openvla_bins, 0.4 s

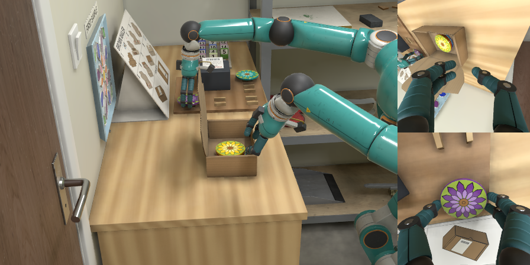R -35 -120 1807, -5 87 48, -12 48 -87, 82, tips 0 -51 146, 12 50 147, -12 47 147. L 129 21 1285, -33 47 82, -19 82 -54, 29, tips 0 24 145, 12 -22 147, -12 -22 146. Base. Camera 801, -4 -88 -48

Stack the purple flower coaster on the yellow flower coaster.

128 124 125 128 128 128 129 128 140 127 128 118 127 128 118 127 128 128 128 128 128 128 58 128 128 128 128 128 128 128 128 128 128 128 128
